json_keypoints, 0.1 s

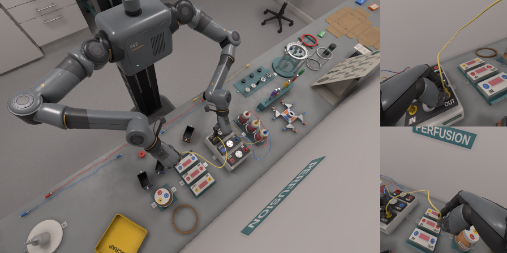R 574 -186 1038, 3 37 -93, 100 -4 2, 0, tips 17 39 123, 24 58 127, 6 31 113, -14 43 56. L 589 53 888, 0 -39 -92, -100 4 -1, 0, tips 16 -42 122, 25 -61 127, 6 -32 113, -14 -43 56. Base. Camera 723 -298 1780, -27 29 -92, 63 77 6
{"right": {"points": [570.4, -230.5, 1149.2, 563.9, -185.8, 1037.6, 583.9, -186.5, 1037.9], "thumb": [17.3, 38.8, 123.0], "index": [24.5, 58.4, 127.0], "middle": [5.6, 30.7, 113.3], "ring": [-13.5, 42.6, 56.1]}, "left": {"points": [589.8, 99.8, 999.0, 579.4, 53.9, 888.1, 599.4, 53.1, 888.4], "thumb": [16.0, -42.1, 121.9], "index": [24.7, -60.7, 127.5], "middle": [5.6, -31.8, 113.0], "ring": [-13.6, -43.0, 56.2]}, "base": [0.0, 0.0, 0.000]}

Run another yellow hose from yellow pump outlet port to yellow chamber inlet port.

{"right": {"points": [574.7, -229.4, 1146.9, 567.7, -184.7, 1035.3, 587.6, -185.4, 1035.6], "thumb": [25.6, 80.7, 97.0], "index": [21.5, 13.7, 101.1], "middle": [5.6, 27.5, 110.4], "ring": [-13.4, 42.6, 56.0]}, "left": {"points": [592.5, 102.2, 978.6, 580.0, 58.0, 867.3, 600.0, 57.4, 867.1], "thumb": [25.6, -86.8, 90.2], "index": [21.4, -21.4, 107.8], "middle": [5.6, -29.6, 111.4], "ring": [-13.5, -43.1, 56.1]}}
